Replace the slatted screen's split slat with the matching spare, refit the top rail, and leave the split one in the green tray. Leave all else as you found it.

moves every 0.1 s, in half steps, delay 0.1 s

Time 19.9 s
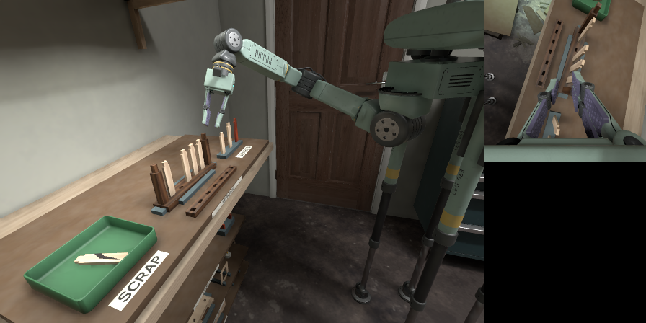C526 R473547427474586456403479514024e564535488

R520506612490520483500e540500525
R521506614490518483500e538500522
R520506606491518484500e530504518
R518508593492516486500e519510513
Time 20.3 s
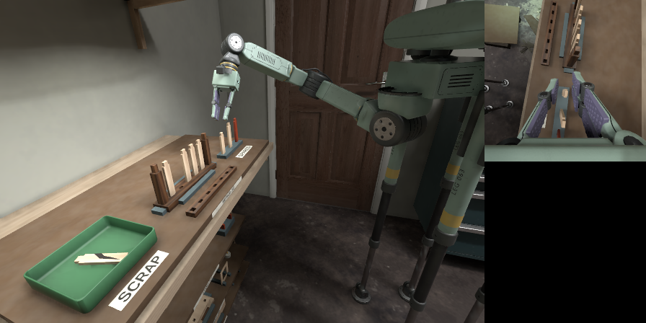C526 R478548451479585452405492529024e572536493

R513506572495512489500e513506508
R506502542496506495500e510498503
R502500516499504498500e503496500
hold
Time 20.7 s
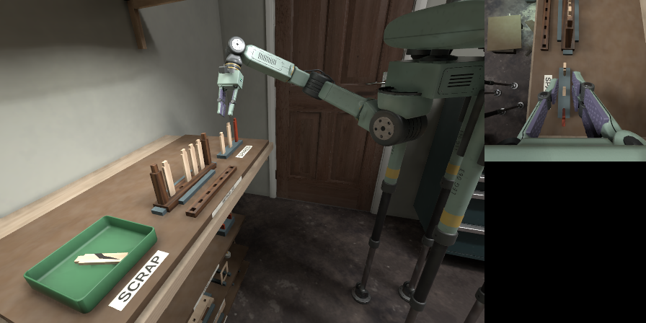C526 R480549464480584450407499536024e574537494

R500500500502500499500
hold
hold
R502516499500500500496
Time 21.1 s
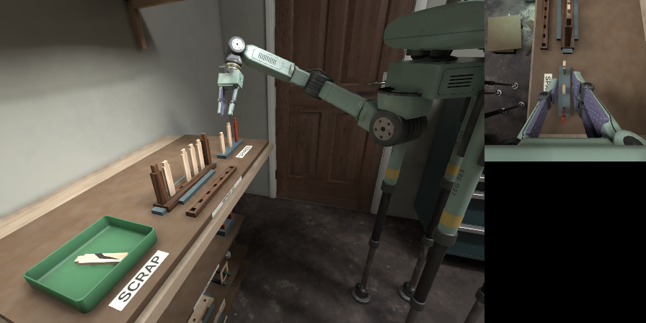C526 R480549464480585451407500536024e574537494

R503534500
R503546500
R503546500
R503540500
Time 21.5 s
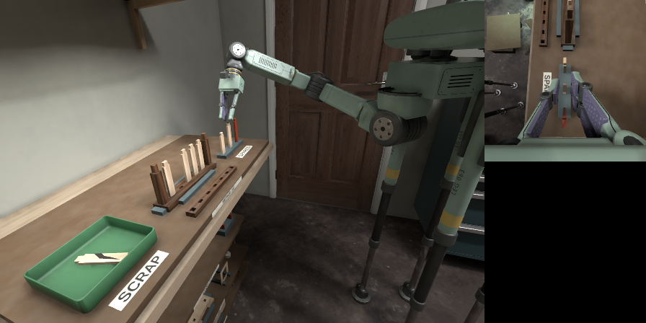C526 R481556464480585451407500536020e576542496

R500534500
R500524500
R500516500
R500508500
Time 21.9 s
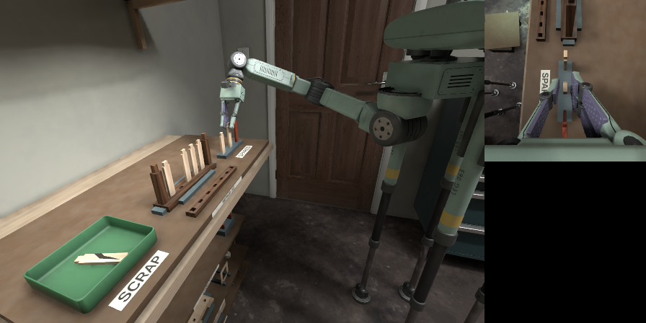C526 R481563464480585451407500536020e576546497

hold
hold
hold
R500500500500500500480
hold
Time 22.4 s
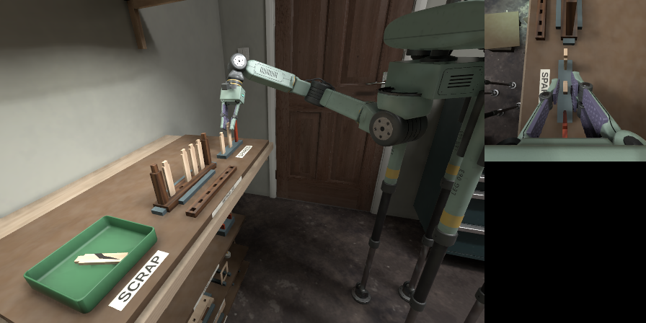C526 R481563464480585451407500536020e577546497

hold
hold
hold
hold
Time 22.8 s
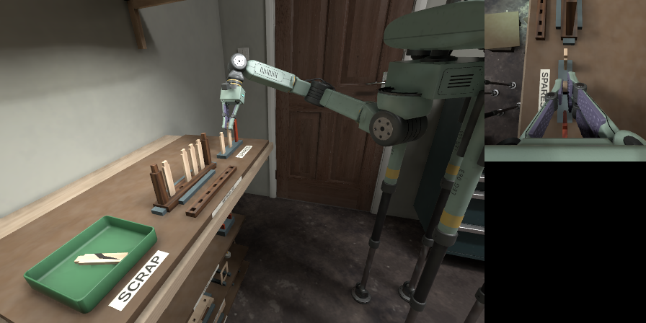C526 R481563464480585451407500536006e577546497

hold
hold
R500492500
R500478500e498482497
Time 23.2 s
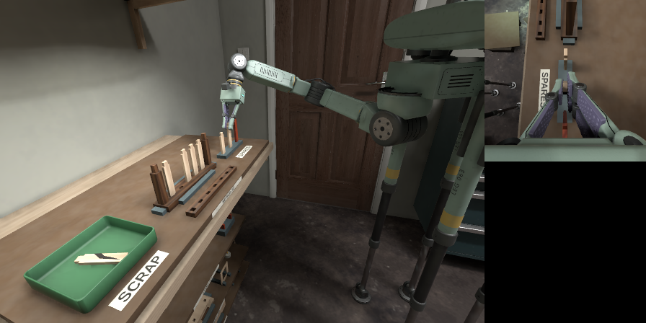C526 R481563464480585451407500536006e576546497

R496460501e491472491
R490444500e481462484
R464448499e456462470
R424468498e425470451
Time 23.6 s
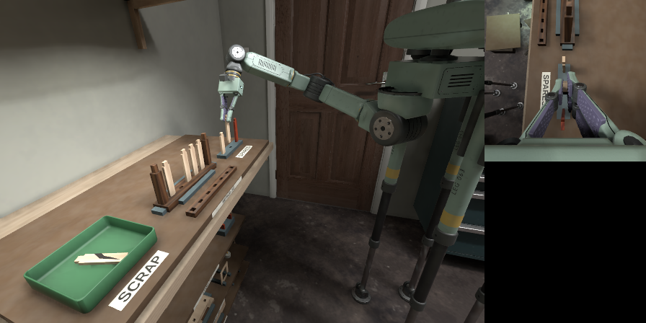C526 R478553464480585451407500536006e572538493

R405488482e411476439
R409498453
R426498425
R443498408
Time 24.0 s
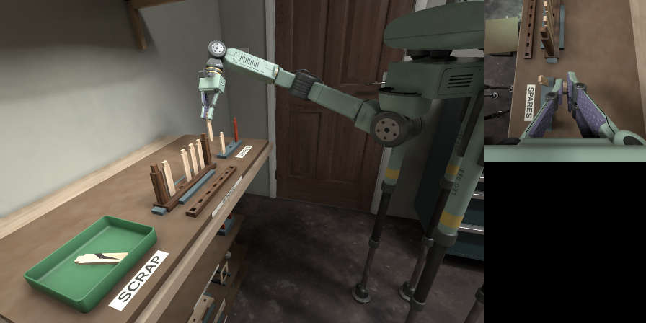C526 R460551455481585450407500536006e554535480

R453498398
R456498396e461492457
R458498397e460488452
R456498396
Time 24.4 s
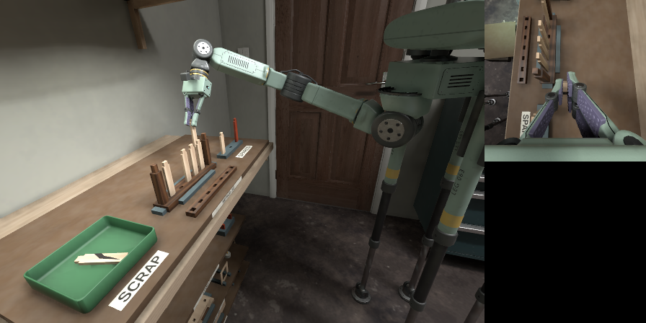C526 R450550433481585451407500536006e545533470

R456498399
R459498399
R459496399
R461496395e462488421
